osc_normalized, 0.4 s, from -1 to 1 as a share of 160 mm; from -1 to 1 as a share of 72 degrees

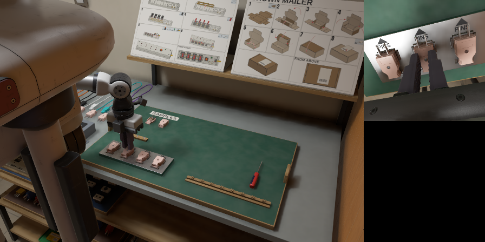R 566 58 864, 0 -1 -100, -1 -100 1, 13. Base. Camera -130 -481 1505, 76 37 -54, 43 -90 0

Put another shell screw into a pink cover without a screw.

[0.180, 0.044, 0.034, 0.000, 0.000, 0.000, 0.77, 0.000, 0.000, 0.000]
